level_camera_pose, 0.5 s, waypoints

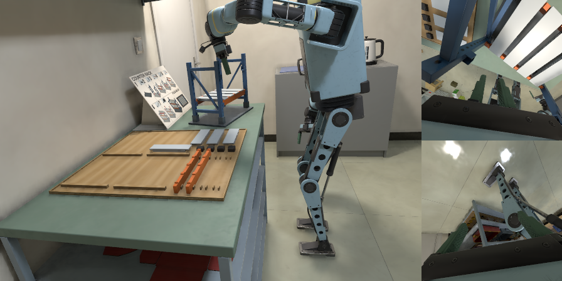R 571 758 1772, -28 83 -47, 61 -22 -76, 110. L 62 181 1347, 21 96 -21, 16 18 97, 26. Base. Camera 1271, -4 36 93, 99 10 0
R643689693472583453561478424110 L516545587521596479516518597026 B500500500

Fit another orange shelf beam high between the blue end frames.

R642690693471583452562478425110 L528548559515596475483527595026
